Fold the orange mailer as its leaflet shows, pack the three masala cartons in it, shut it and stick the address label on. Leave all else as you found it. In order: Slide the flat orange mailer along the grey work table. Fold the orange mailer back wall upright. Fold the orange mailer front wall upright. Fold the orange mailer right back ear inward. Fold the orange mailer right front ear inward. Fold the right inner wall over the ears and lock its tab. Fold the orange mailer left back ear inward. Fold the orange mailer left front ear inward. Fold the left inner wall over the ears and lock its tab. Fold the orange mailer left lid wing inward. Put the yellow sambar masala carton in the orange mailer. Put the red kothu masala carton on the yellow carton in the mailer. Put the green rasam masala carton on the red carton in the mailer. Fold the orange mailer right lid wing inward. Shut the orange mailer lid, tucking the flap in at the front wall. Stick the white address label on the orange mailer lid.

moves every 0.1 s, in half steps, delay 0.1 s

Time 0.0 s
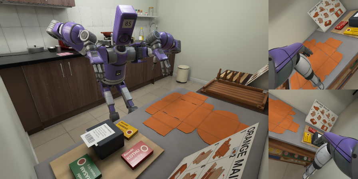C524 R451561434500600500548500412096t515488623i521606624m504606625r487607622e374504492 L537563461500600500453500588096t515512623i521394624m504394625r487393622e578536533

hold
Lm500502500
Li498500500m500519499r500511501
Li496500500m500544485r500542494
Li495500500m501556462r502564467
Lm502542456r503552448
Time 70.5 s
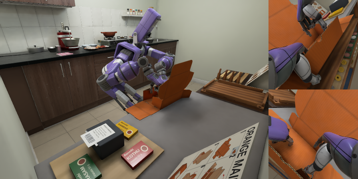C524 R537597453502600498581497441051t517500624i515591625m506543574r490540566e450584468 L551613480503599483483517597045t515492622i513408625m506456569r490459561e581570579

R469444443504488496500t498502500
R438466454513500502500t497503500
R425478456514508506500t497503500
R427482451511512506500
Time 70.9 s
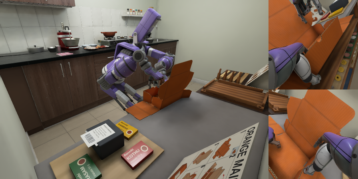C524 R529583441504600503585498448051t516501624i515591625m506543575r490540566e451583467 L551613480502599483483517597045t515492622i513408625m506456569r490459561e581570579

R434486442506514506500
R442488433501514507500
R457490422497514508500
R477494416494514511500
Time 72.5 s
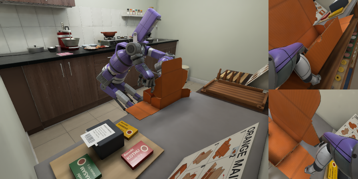C524 R513577429488599509576515436050t515502624i515592625m506543575r490540566e451575464 L551613480502599483483517597045t516492622i513408625m506456569r490459561e581570579

R455514460489488494500t500492500i501508500
R465522493480478497500t500488500i500513499e473538527
R470528510476472498500t500489499i500512498e460538536
R470528513477470500500t500493499i500506499e470544538
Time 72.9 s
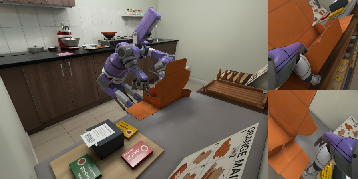C524 R505580423491600497583506445065t515492624i515602625m506543575r490540566e446583469 L551613480502599483483517597045t515492622i513408625m506456569r490459561e581570579

R469528511479470498500e481550538
R470528510477470497500
R470528510479470498500
R469528511479470498500
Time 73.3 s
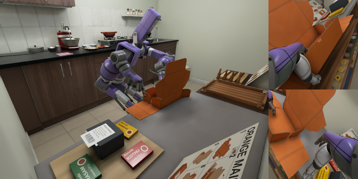C524 R498585425496598478593496465071t515488623i515606624m506543575r490540566e442594478 L551613480502599483483517597045t515492622i513408625m506456569r490459561e581570579

R469530511479472498500
R470530510477472497500
R469530511477470497500
R467530510479470498500
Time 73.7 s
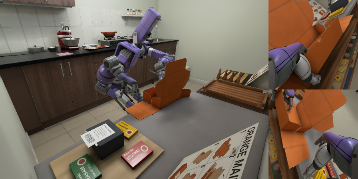C524 R491591428505592462599490487071t515488623i515605624m506543575r490540566e440603489 L551613480502599483483517597045t515492622i513408625m506456569r490459561e581570579

R467530510479470498500
R467530510479470498500
R467530510477470497500
R469530508477470497500
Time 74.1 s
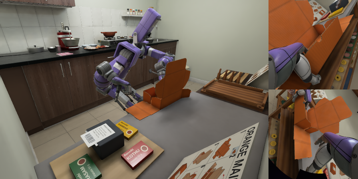C524 R484596430516585449599488511071t515488623i515605624m506543575r490540566e439610498 L551613480502599483483517597045t515492622i513408625m506456569r490459561e581570579

R467530510477470500500
R467530510477470500500
R467530510477470497500e483504534
R467530507479472498500e476498532
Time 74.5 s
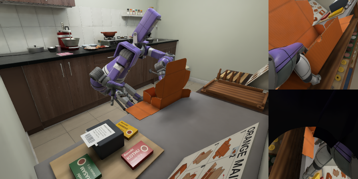C524 R478602432531574440593490535071t515488623i515605624m506543575r490540566e437612506 L551613480502599483483517597045t515492622i513408625m506456569r490459561e581570579

R467530507479472498500e484500524
R467530507477470497500e483494523
R467530507477470497500e474486522
R469528508479472498500e472484520
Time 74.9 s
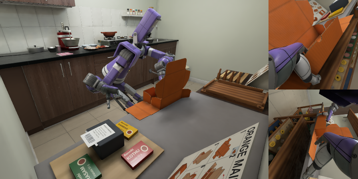C524 R471608434546563437583496556071t515488623i515605624m506543575r490540566e433611511 L551613480502599483483517597045t516492622i513408625m506456569r490459561e581570579

R482518504486484500500e483490511
R494508500496494501500
hold
hold
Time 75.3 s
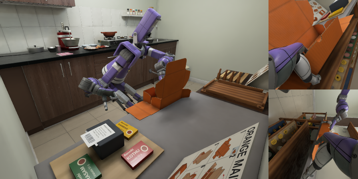C524 R468610436553557437576500565071t515488623i515605624m506543575r490540566e430610513 L551613480502599483483517597045t515492622i513408625m506456569r490459561e581570579

hold
Ri501500500m500500504r500500501
Ri503500500m499503520r500498513
Ri504501500m498525542r498512541
Ri504502500m498548544r497543553
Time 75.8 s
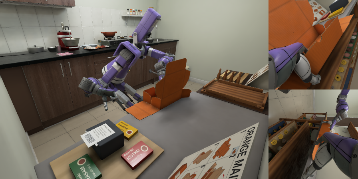C524 R468610436553558437576500564070t515488623i517603625m506544587r490538574e430610512 L551613480502599483483517597045t515492622i513408625m506456569r490459561e581570579

Ri503503499m499558529r497561541
Rr499550516
Rm500520501r501526502
Rr501513498
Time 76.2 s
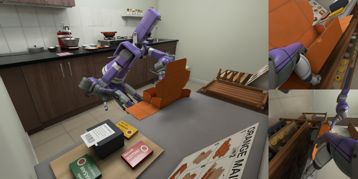C524 R468610436553558437576500564096t515488623i521605624m504600626r487594624e430610512 L551613480502599483483517597045t515492622i513408625m506456569r490459561e581570579

R501506496499500499500
R503528492496500496500
R504554487492500491500
R507566484489500489500
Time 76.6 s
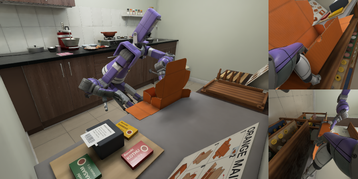C524 R468614435554555436576500565096t515488623i521606624m504606626r488606622e433612514 L551613480502599483483517597045t515492622i513408625m506456569r490459561e581570579

R510562479487500490500
R527542462
R543514447
R536472459
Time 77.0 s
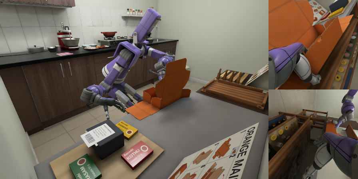C524 R472624428557547433576500565096t515488623i521606624m504606626r488606622e438615510 L551613480502599483483517597045t515492622i513408625m506456569r490459561e581570579

R517436483
R511414500503500503500 L503526500
R516410507507500504500r499500500
R527412513511498506500
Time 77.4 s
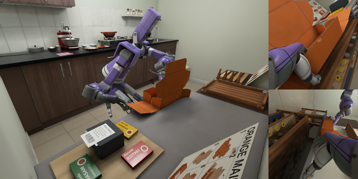C524 R476612425557548433576500565096t515488623i521606624m504606626r489607621e436612506 L551613480502599483483517597045t516492622i513407625m506456569r490459561e581570579

R539412520516494507500r498500500
R554418523521492510500
R566428525524492513500 Lt500499500i502506501m500500499
R580442516524492510500r498501500 Lr500499499
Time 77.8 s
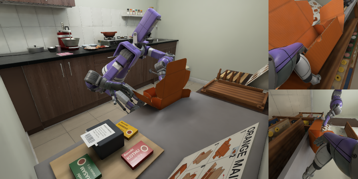C524 R486592431555561443573497568096t515488623i521606624m504606626r488606622e432601495 L551613480502599483483517597045t516491622i513407625m506456569r490459561e581570579

R589458505523494509500
R596472492520494509500r500501500
R595482482516496507500m500501499r501500500
R584492477511496503500
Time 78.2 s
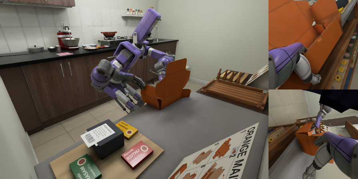C524 R502584433553572454571492570096t515488623i521606624m504605626r486607622e435594484 L551613480502599483483517597044t516491622i513407625m506456568r490458560e581570579

R572498476510496501500t500503501i500496502m500499500r501497500
R564502493507496499500i500494502r501495500 Lt499500500
R558506513506494494500t500510503i500490503m500497501r500491500 Lr500501501
R545510520507490490500t500520503i500486502m500494500r500493500 Li502505501m500500501
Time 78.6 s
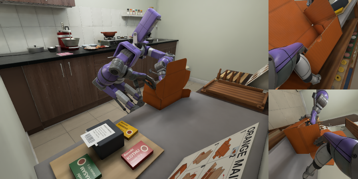C524 R520583431553576463569487572096t515490624i521600626m504604626r488603622e441587475 L551613480502599483483517597045t516491623i513407625m506456568r490458560e581570579

R534516514510488487500t501531503i499483501m500490500r500494500
R528520512510488487500t501529501i500486499m500490500r500496500
R530522513509488489500t501518500i500491499m500493500r500495500
R535532516510486487500t500510498i500495499m500494500r500494500
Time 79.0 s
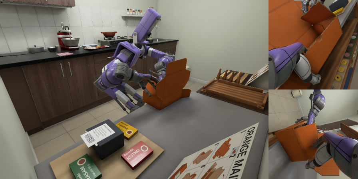C524 R527585435563573473560477576049t516521627i520579627m504593626r488596622e444589474 L551613480502599483483517597045t516491623i513407625m506456569r490459561e581570579

R539542517510486487500t501511494i500495498m500487498r500494500
R532544516t500504496i500500499m500489499r500495500
R521540513499502501500t499496499i501501500m500489500r500489500 Lt499501500m500500501r500500501
R514544511493512513500t501485502i501508501m500498501r500492500
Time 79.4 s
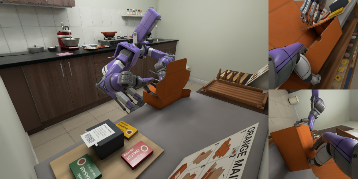C524 R533591439569569481553469579032t513529623i520572625m504581625r488589622e445593476 L551613480503599483483517597045t516491623i513406625m506456569r490459561e581570579

R516552507489518520500t504487502i501504500m500497500r500490500 L501524499
R510556501486520523500t509487502i501504500m500499500r500495500e476496515 Lt500501502
R503562497489520523500t513492503i501496500m500497500r500498500e476496515 L501526496t500500502i502508501m500500499r500500499
R500564492494514517500t516493504m500495500r500495500e484502513 L501528496t500505502i502505501m500500504r500501504
